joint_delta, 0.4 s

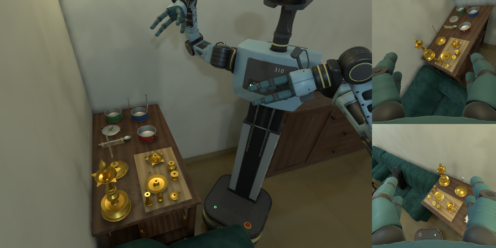R joints 108 126 -37 126 -54 88 -67, 258 -411 654, 86 13 -49, 1 -97 -24, 112, tips 19 -66 131, 19 66 131, -19 66 131, -19 -66 131. L joints 66 40 -26 117 -79 82 -126, 427 45 571, 19 -83 -53, -91 6 -42, 112, tips 19 66 131, 19 -66 131, -19 -66 131, -19 66 131. Torso joints 812. Base. Camera 993 152 867, -68 -43 -60, -54 84 2

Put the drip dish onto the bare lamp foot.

R499499508503503502506500 L496505506504505500499500 B519463520
